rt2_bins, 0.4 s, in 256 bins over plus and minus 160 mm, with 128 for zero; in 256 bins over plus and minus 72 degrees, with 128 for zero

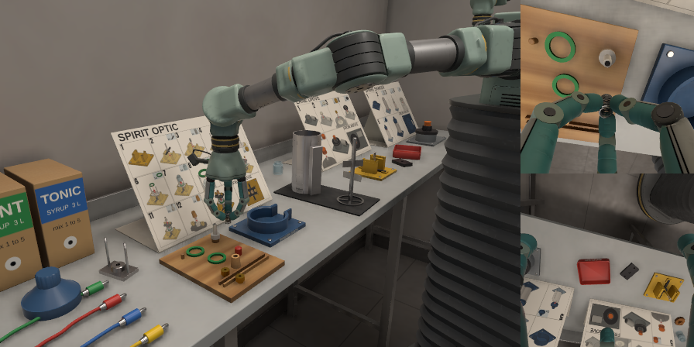R 393 -380 372, 0 0 -100, 0 100 0, 142, tips 0 -82 147, 71 41 147, -71 41 147. L 333 715 95, 0 0 -100, 84 -54 0, 10, tips 0 12 146, 12 -7 146, -11 -7 146. Base. Camera -372 1109 458, 78 -54 -32, -57 -82 -1

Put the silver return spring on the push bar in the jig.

0 128 128 128 128 128 128 0 128 128 128 128 128 128 128 128 128 134 104 169 128 129 127 255 128 128 128 128 128 128 128 128 128 128 128 128
